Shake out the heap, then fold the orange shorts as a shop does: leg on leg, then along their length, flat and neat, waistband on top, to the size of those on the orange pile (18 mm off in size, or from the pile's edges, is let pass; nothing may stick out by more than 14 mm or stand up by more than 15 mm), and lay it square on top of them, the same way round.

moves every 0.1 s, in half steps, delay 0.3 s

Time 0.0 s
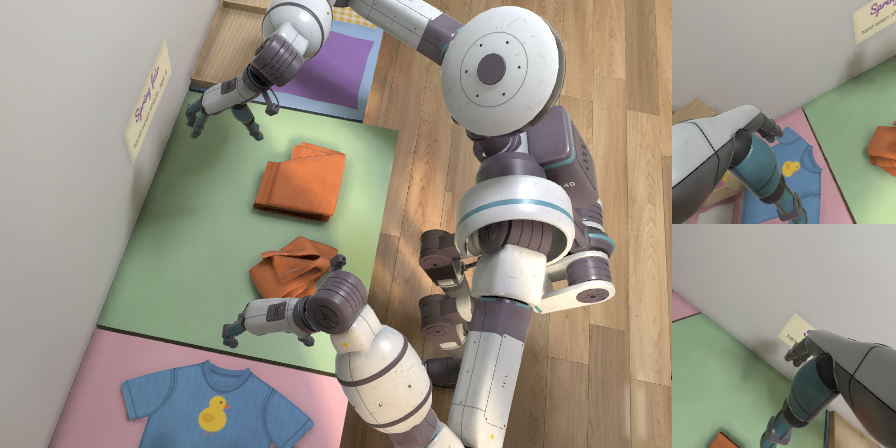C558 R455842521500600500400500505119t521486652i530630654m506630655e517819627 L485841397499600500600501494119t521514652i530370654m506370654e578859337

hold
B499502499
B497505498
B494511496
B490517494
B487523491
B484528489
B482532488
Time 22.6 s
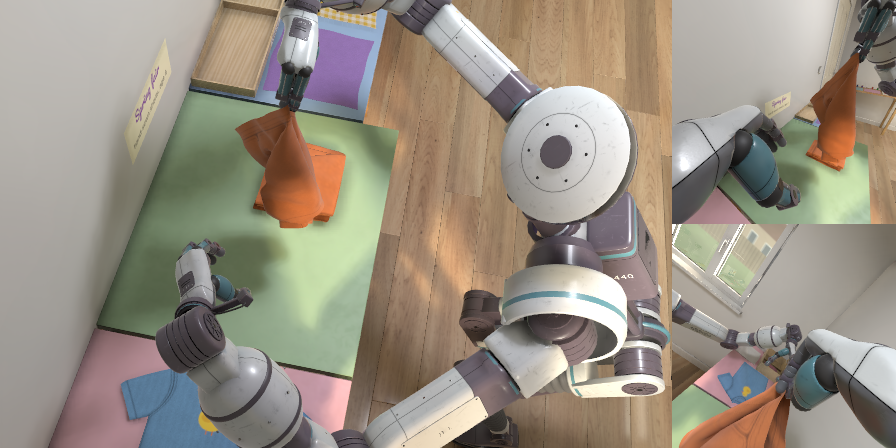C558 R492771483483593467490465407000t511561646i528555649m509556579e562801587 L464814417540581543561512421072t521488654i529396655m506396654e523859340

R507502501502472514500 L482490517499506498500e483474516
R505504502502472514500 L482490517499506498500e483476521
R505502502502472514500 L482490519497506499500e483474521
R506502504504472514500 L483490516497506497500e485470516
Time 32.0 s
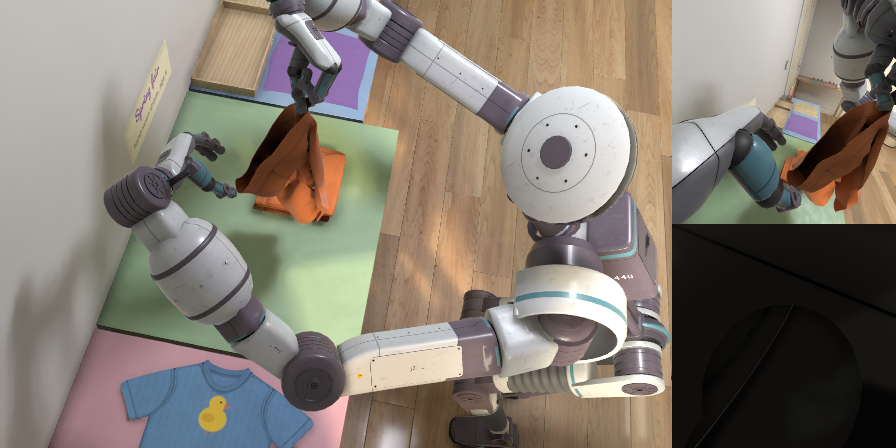C558 R497774485476584451585494448000t511563646i528553649m509556579e546806570 L458803467562574524535500406079t521492654i530392655m506392654e504831377

hold
L504504500500498500500
L511508499500496500500
L514512498500496500500
L517514499500494500500
L520518500499494498500
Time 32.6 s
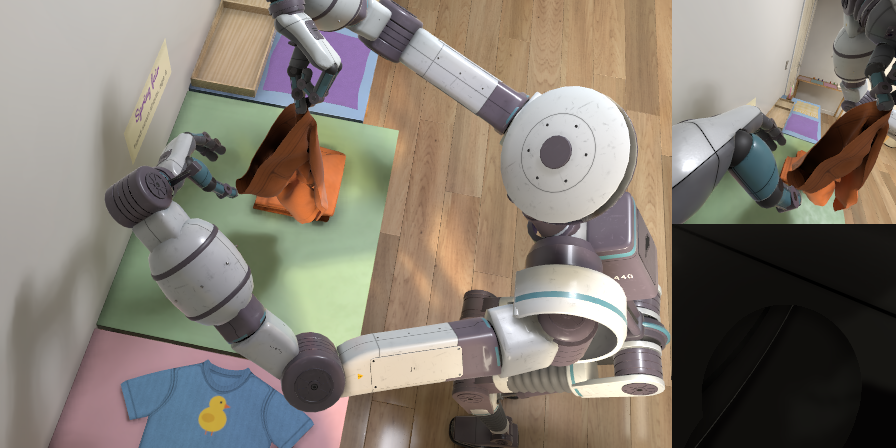C558 R497774485476584451585494448000t511563646i528553649m509556579e546806570 L458804467562574524536500407079t521492654i530392655m506392654e504831377

L522522501500494500500
L524524500502494499500
L525528502502494499500i500501500m500501500
L526530503t501498500
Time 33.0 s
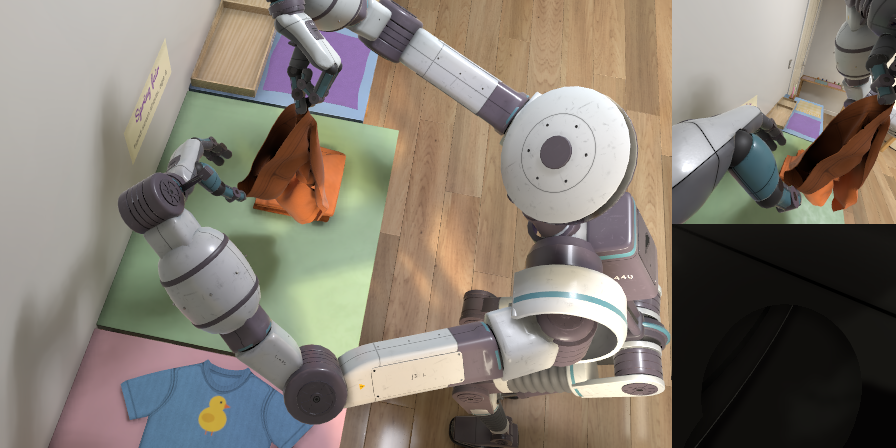C558 R497774485476584451585494448000t511563646i528553649m509556579e546806570 L461806467561574526539500408079t521492654i530392655m506392654e506836373

L525530506500496500500t501494500i500503500m500502500
L524528509t500499500i500501500e510522480
L525528511t500496500i500503500m500503500
L523526511t500501500i500501500m500501500
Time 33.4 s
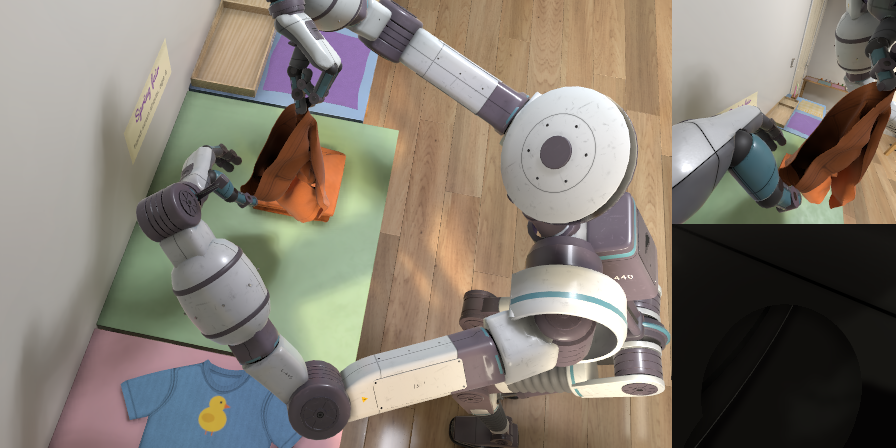C558 R497774485476584451585494448000t511563646i528553649m509556579e546806570 L467812467560574529543500410078t521491654i530393655m506393654e508843368

L518524509t500498500
L510514507t500502500
hold
hold
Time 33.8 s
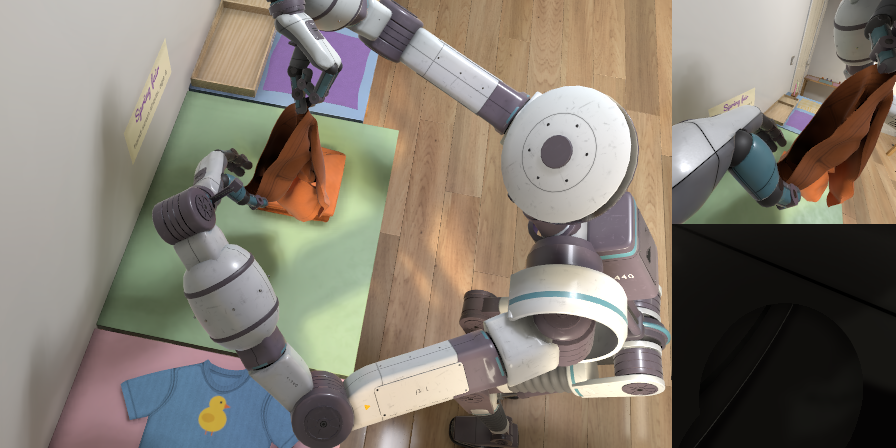C558 R497774485476584451585494448000t511563646i528553649m509556579e546806570 L471817469560575529544500410072t521488654i529395655m506395654e510847364

Lt500499500i500501500m500502500
Lm500501500
Lt501490500i500506500m500503500
Lt500498500i500502500
